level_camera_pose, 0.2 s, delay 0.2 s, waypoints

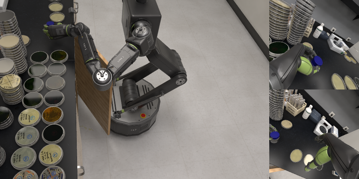R -374 717 1321, 0 100 0, -99 0 -16, 96, tips 15 -12 123, 21 106 124, 4 106 125, -13 107 122, -28 104 102. L -369 876 1122, -47 41 78, 86 -1 52, 32, tips 16 -23 124, 22 -71 126, 4 -70 125, -12 -64 122, -28 -66 110. Camera 1886, 8 77 63, 99 -11 0
R407679580500600500401500484096t500500500i500500500m500500500r500500500l500500500 L408719530453541578586499552032t500500500i500500500m500500500r500500500l500500500

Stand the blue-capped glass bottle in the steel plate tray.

R407676580500600500401500484096 L408713530452542577585500552017t501475493i499517495m500509497
